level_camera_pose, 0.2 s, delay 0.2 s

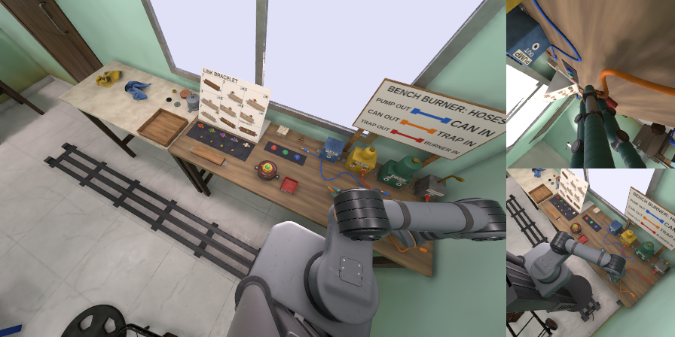R 392 811 312, -56 43 71, 26 90 -34, 17. Base. Head 28 62. Camera 873, 0 88 47, 100 0 0
R598703328444543571526590466017 B500500500 E500500

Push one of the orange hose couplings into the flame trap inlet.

R604698336467543584515590460000 E501500
